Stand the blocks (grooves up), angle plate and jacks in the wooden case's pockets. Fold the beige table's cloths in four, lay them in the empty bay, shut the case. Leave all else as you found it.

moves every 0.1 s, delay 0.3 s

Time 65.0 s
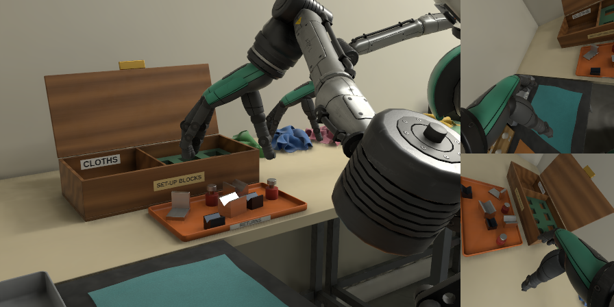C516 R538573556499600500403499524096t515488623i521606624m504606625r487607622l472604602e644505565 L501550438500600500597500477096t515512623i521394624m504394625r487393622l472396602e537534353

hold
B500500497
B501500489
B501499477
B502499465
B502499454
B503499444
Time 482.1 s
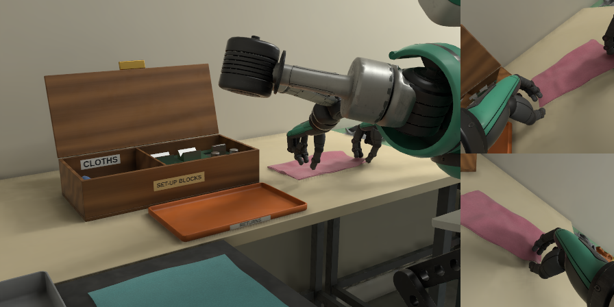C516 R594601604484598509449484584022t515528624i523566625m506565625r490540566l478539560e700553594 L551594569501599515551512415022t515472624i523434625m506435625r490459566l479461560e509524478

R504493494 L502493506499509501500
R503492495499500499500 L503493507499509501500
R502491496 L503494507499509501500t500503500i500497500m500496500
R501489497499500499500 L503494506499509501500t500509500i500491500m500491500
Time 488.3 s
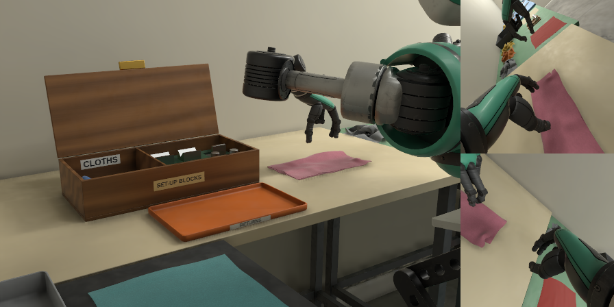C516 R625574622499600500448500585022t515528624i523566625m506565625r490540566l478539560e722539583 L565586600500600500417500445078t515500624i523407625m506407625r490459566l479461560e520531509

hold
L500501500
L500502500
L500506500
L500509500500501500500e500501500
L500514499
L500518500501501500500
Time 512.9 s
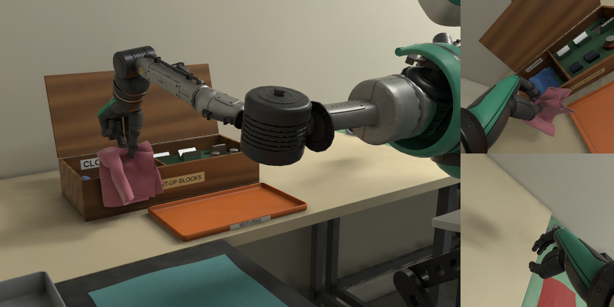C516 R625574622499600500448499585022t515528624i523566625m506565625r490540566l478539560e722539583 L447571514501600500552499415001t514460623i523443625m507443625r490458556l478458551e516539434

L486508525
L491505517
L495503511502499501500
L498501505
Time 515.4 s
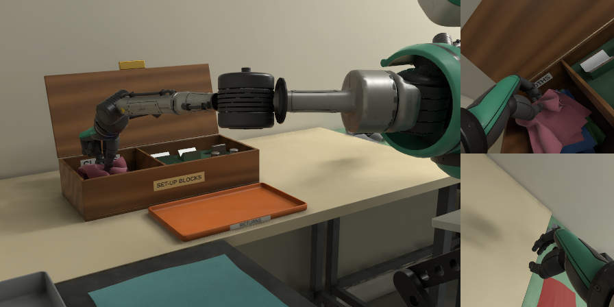C516 R625574622499600500448500585022t515528624i523566625m506565625r490540566l478539560e722539583 L427590547489598518552521417001t514460623i523443624m507443625r490458556l478458551e507536464

hold
L500499500
hold
hold
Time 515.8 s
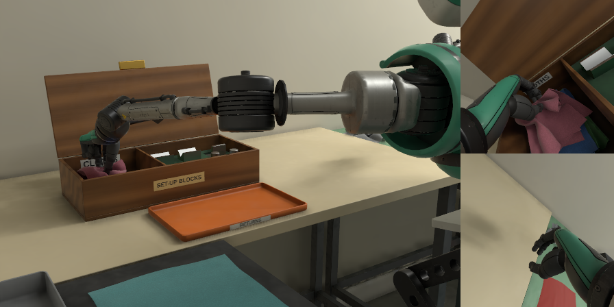C516 R625574622499600500448500585022t515528624i523566625m506565625r490540566l478539560e722539583 L427591547487597520551524418001t514460623i523443624m507443625r490458556l478458551e507537464

L500500501501500500500
L500500501502500501500
L499500501502500501500t502490496i499503499m499504497r500501502l500501501
L499501501502500501500t501504500i500495501m499496500r500501504l501502505
Lt501513501i500490501m499490500r500502508l501503506
L500500500t500515502i501490501m500490501r500501505l501502507
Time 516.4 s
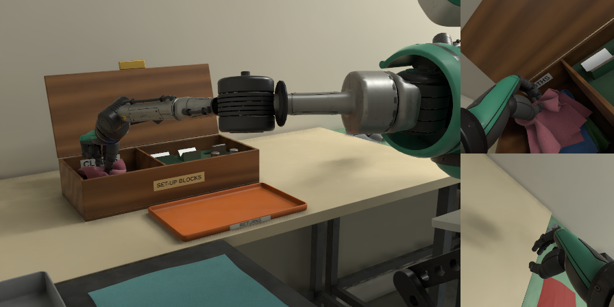C516 R625574622499600500448500585022t515528624i523566625m506565625r490540566l478539560e722539583 L426591548486597522551526418001t514460623i523443624m507443625r490458556l478458551e507538464

Lt500512501
Lt500505500i500498500r500500502
Lt500501500
Lr500500502
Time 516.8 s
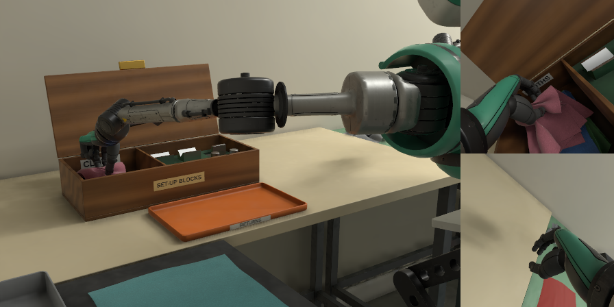C516 R625574622499600500448500585022t515528624i523566625m506565625r490540566l478539560e722539583 L426592548486596523551527418023t515472624i524433626m506433625r490460563l479461558e507538463

Lr500500502
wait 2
L500500501
L500500501501500501500
L499500503502500502500
L498500503503500502500
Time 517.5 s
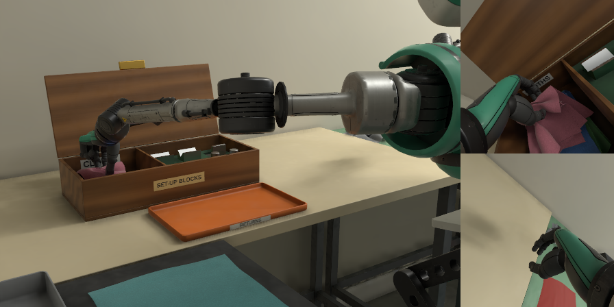C516 R625574622499600500448500585022t515528624i523566625m506565625r490540566l478539560e722539583 L426592548486596523551527418027t515474625i523433625m506432625r490460566l479461559e507538463

L497498504504500503500
L497497504505500503500
L497494504506500503500
L498493503505500503500
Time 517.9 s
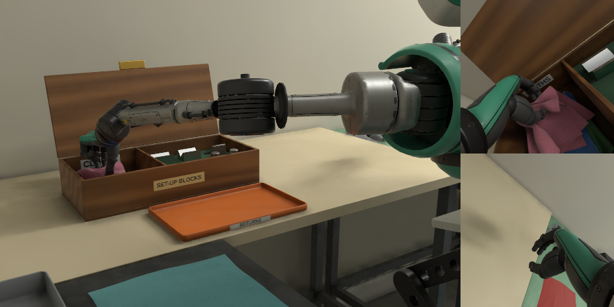C516 R625574622499600500448500585022t515528624i523566625m506565625r490540566l478539560e722539583 L426592549484595526550530419027t515474625i523433625m506432625r490460566l479461559e507539463

L498490502505500503500
L499489501503500502500
L500486500
L501483499499500499500
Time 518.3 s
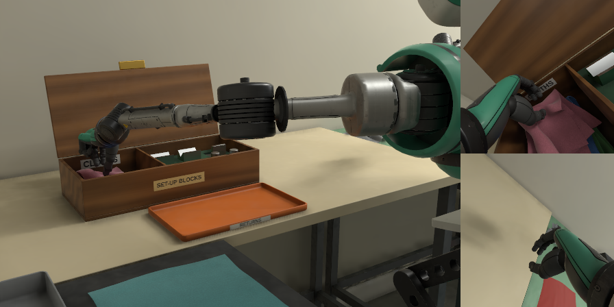C516 R625574622499600500448500585022t515528624i523566625m506565625r490540566l478539560e722539583 L424590551480593532549538421027t515474625i523433625m506432625r490460566l479461559e508540463

L502481498498500498500
L502482498497500498500
L502485497496500498500
L502488495496500497500
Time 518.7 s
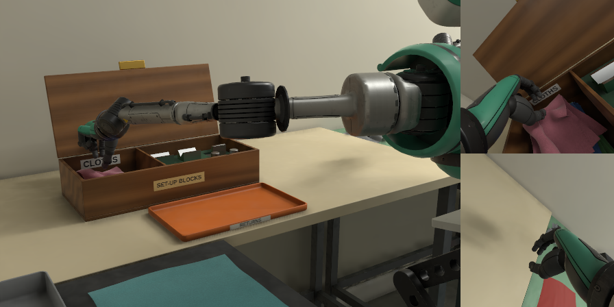C516 R625574622499600500448500585022t515528624i523566625m506565625r490540566l478539560e722539583 L424584551479592534548540422027t515474625i523433625m506432625r490460566l479461559e508539461

L502490493495500497500
L502492492495500497500e500492500
L503493492494501497500e500491502
L503493493495500496500
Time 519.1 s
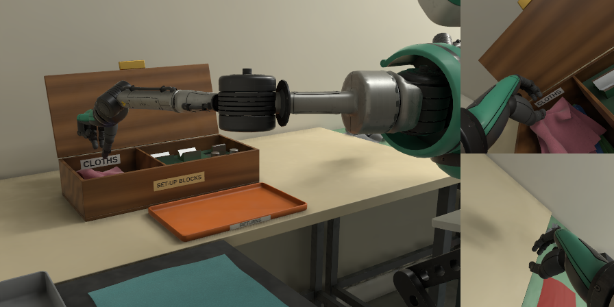C516 R625574622499600500448500585022t515528624i523566625m506565625r490540566l478539560e722539583 L425578550482594530549535420027t515474625i523433625m506432625r490460566l479461559e508536461

L503493493495500496500
L502495492494500496500
L502495493495500497500
L502495495496500498500
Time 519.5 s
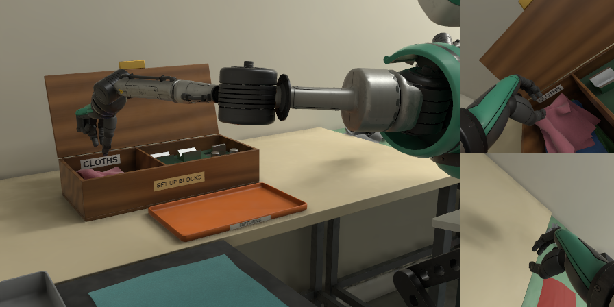C516 R625574622499600500448499585022t515528624i523566625m506565625r490540566l478539560e722539583 L426575546486596523551527418027t515474625i523433625m506432625r490460566l479461559e508533461

L502497496
L501497498498500499500
hold
hold
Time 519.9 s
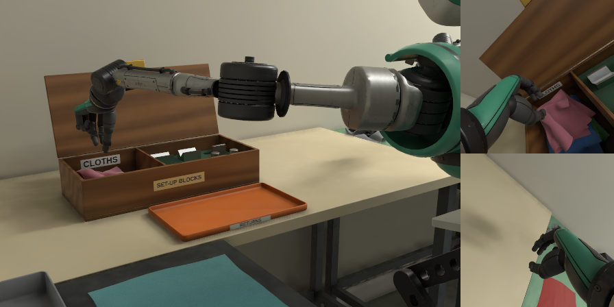C516 R625574622499600500448500585022t515528624i523566625m506565625r490540566l478539560e722539583 L427574543490598516552519417027t515474625i523433625m506432625r490460566l479461559e508531462

hold
L501501499t500505500i500495500m500495500
L503502499t500507500i500492500m500493500
L505505499t500507500
